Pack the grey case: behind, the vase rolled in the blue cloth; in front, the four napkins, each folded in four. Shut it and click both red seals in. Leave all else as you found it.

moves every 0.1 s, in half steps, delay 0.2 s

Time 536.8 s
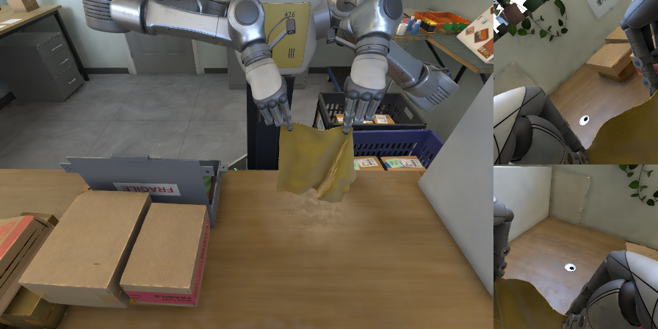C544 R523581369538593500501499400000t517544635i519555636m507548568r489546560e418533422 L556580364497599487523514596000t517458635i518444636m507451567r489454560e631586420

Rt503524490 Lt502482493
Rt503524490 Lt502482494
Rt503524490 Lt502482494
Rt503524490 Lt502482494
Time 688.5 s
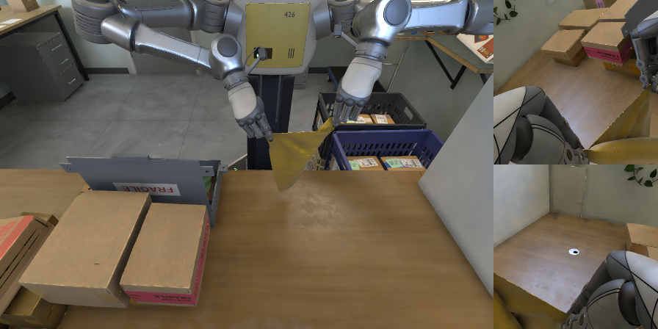C544 R515601385546589500500500400000t517543636i518557636m507549568r489547560e406539430 L557588381497599512540490591000t518455635i518444636m507452568r489454560e653540432

R510494508500500512500t503524491 L526514508496490506500t502482493
R512496508500500512500t503524491 L528516508496490508500t502482493
R514494508500500512500t503524491e534478482 L528516508498490508500t502482494
R516496510500500512500t503524491e534476482 L530516506498490508500t502482494
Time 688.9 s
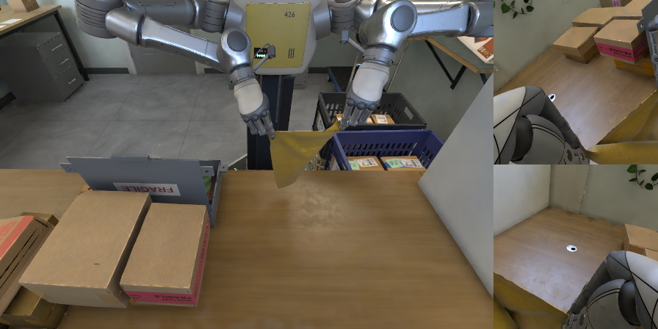C544 R517600386538592500500500400000t517543636i518557636m507549568r489547560e411535426 L563592382490599510532494594000t518455635i518444636m507452568r489454560e658543438

R516496510500502512500t503524491e534476482 L530518506498490506500t502482493
R516496510500500512500t503524491e536484482 L530520508496490506500t502482493
R516496508500500510500t503524491e532484484 L530518506496490508500t502482493
R514496506498500508500t503524491e530482488 L526516506498490506500t502482493
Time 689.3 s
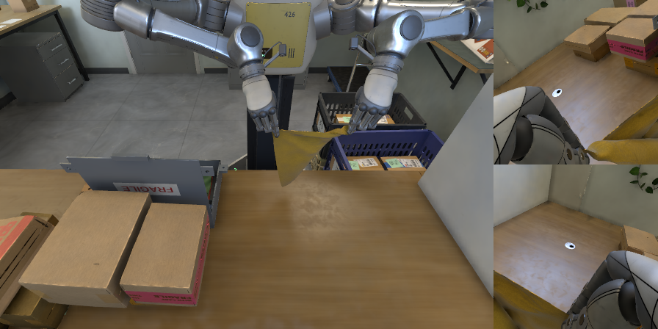C544 R520600388530595500499500400000t517543636i518557636m507549568r489547560e418530423 L569596383484599507526497597000t518455635i518444636m507452568r489454560e664545445

R510498506500500508500t503524491e526488490 L520512506498492504500t502482493
R508498506500500506500t503524491 L514508504498494504500t502482493
Rt503524491 L508504502t502482494
R500498504t503524491 Lt502482494
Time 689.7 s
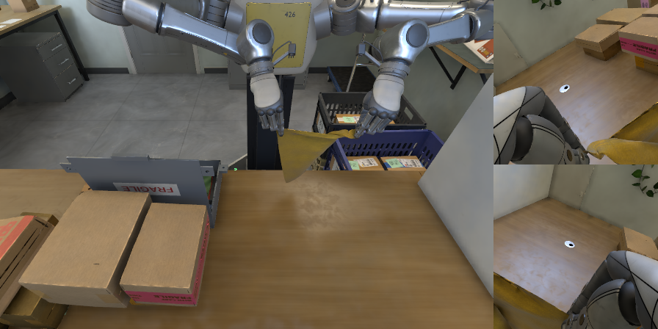C544 R523600388524597500499500400000t517543636i518557636m507549568r489547560e424527420 L574599383480598504520500598000t518455635i518444636m507452568r489454560e668547451

Rt503524491 Lt502482493
Rt503524491 Lt502482493
R498498502t503524491 Lt502482493
Rt503524491 Lt502482493
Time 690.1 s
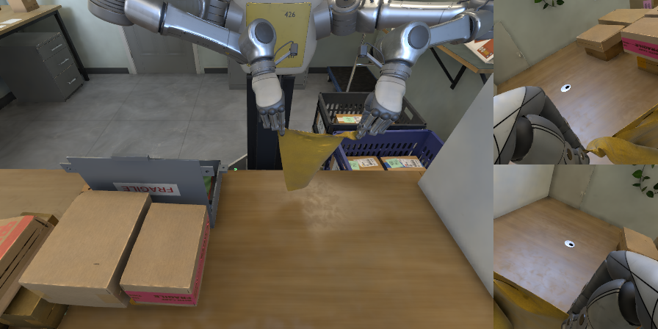C544 R523600389524597500499500400000t517543636i518557636m507549568r489547560e424527420 L574599383479598504520500598000t518455635i518444636m507452568r489454560e668547451

Rt503524491 Lt502482493
R496498502t503524491 L496498502t502482493
Rt503524491 Lt502482494
Rt503524491 Lt502482494
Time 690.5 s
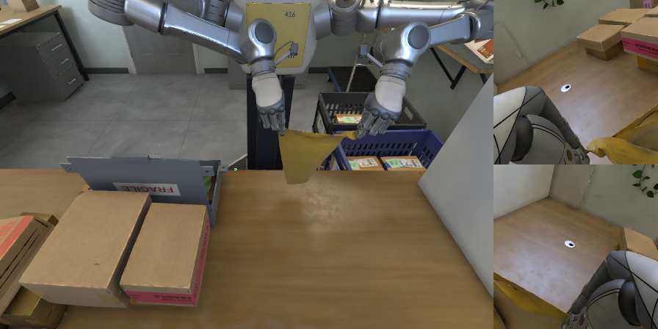C544 R523600389524597500499500400000t517543636i518557636m507549568r489547560e424527420 L574599383479598504520500598000t518455635i518444636m507452568r489454560e668547451

Rt503524491 Lt502482493
Rt503524491 Lt502482493
Rt503524491 Lt502482493
Rt503524491 Lt502482493
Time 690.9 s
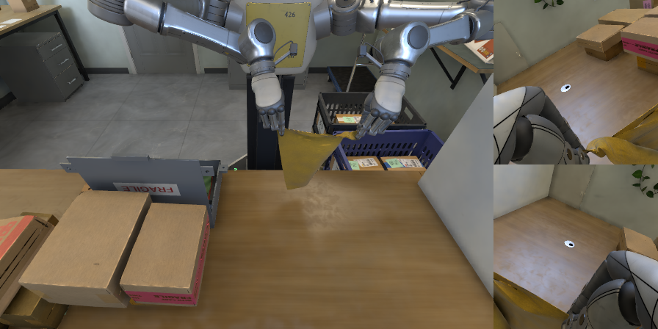C544 R523600389524597500499500400000t517543636i518557636m507549568r489547560e424527420 L574599383479598504520500598000t518455635i518444636m507452568r489454560e668547451

Rt503524491 Lt502482493
Rt503524491 Lt502482493
Rt503524491 Lt502482493
Rt503524491 Lt502482494
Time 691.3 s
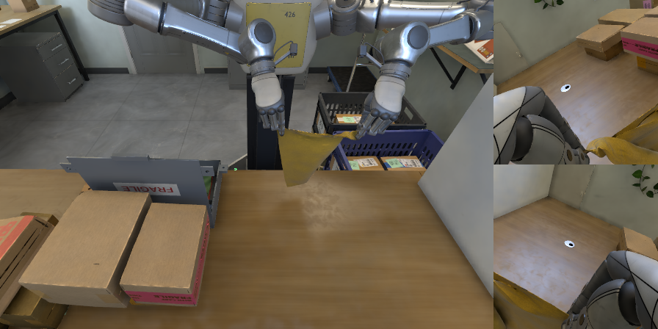C544 R523600389524597500499500400000t517543636i518557636m507549568r489547560e424527420 L574599383479598504520500598000t518455635i518444636m507452568r489454560e668547451

Rt503524491 Lt502482494
Rt503524491 Lt502482493
Rt503524491 Lt502482493
Rt503524491 Lt502482493
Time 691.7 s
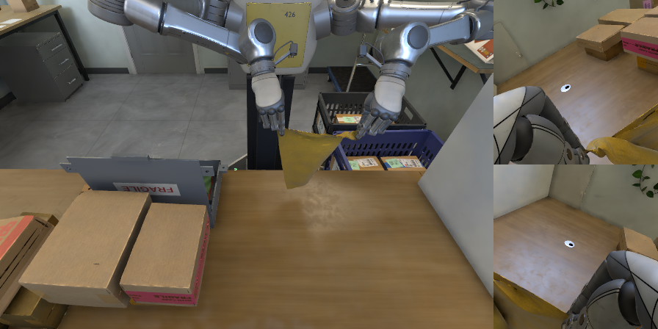C544 R523600389524597500499500400000t517543636i518557636m507549568r489547560e424527420 L574599383479598504520500598000t518455635i518444636m507452568r489454560e668547451

Rt503524491 Lt502482493
Rt503524491 Lt502482493
Rt503524491 Lt502482493
Rt503524491 Lt502482494
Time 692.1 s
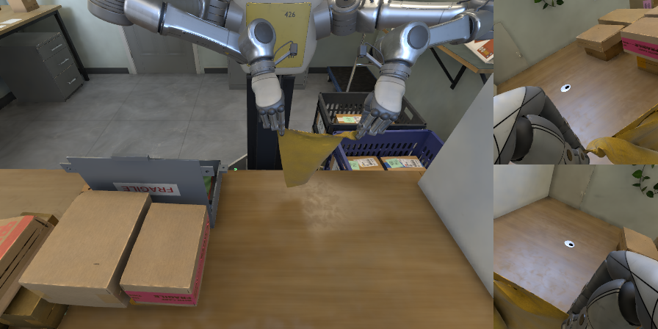C544 R523600389524597500499500400000t517543636i518557636m507549568r489547560e424527420 L574599383479598504520500598000t518455635i518444636m507452568r489454560e668547451

Rt503524491 Lt502482494
Rt503524491 Lt502482493
Rt503524491 Lt502482493e498522494
Rt503524491 Lt502482493e502550494
Rt503524491 Lt502482493e498570490
